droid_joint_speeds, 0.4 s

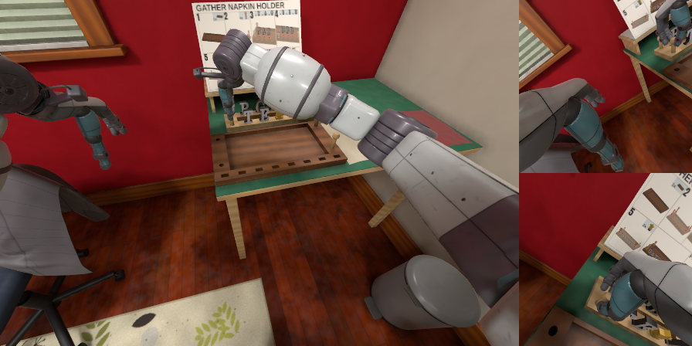R joints 107 27 -62 88 42 -84 50, 915 -55 82, -1 0 -100, 100 1 -1, 22, tips 22 35 153, 30 79 154, 6 76 155. L joints 82 49 -27 120 48 -98 40, 730 279 135, 0 0 -100, -100 0 0, 119, tips 22 14 152, 30 -130 154, 6 -130 154. Torso joints 273. Base. Camera 256 -18 460, 65 -15 -75, -23 -97 0

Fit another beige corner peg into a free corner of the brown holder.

[0.00, 0.00, 0.00, 0.00, 0.00, 0.00, 0.00, 0.86, -0.002, -0.004, 0.000, 0.000, -0.013, 0.000, 0.000, -0.002, -0.002, 0.00, 0.00, 0.00, 0.00, 0.00, 0.00, 0.00, 0.00, 0.000, 0.000, 0.000, 0.000, 0.000, 0.000, 0.000, 0.000, 0.000, 0.000, 0.000, 0.000, 0.000]
